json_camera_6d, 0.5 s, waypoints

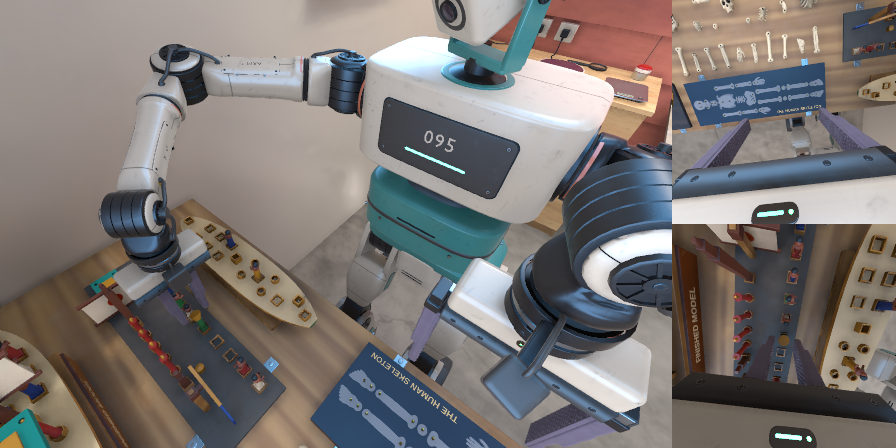R -279 165 612, -3 69 72, 63 -55 55, 35. L 153 183 353, -3 69 72, -78 -47 42, 128. Base. Camera 644, 3 -69 -72
{"right": {"position": [-0.279, 0.165, 0.612], "rotation": [-0.774, -0.475, 0.419, 0.633, -0.549, 0.546], "gripper": 0.035}, "left": {"position": [0.153, 0.183, 0.353], "rotation": [-0.631, 0.548, -0.549, -0.776, -0.470, 0.421], "gripper": 0.128}, "base": [0.000, 0.000, 0.000]}

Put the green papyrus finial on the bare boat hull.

{"right": {"position": [-0.282, 0.187, 0.636], "rotation": [-0.776, -0.466, 0.426, 0.631, -0.550, 0.548], "gripper": 0.035}, "left": {"position": [0.153, 0.183, 0.353], "rotation": [-0.630, 0.549, -0.549, -0.776, -0.470, 0.421], "gripper": 0.128}, "base": [0.000, 0.000, 0.000]}
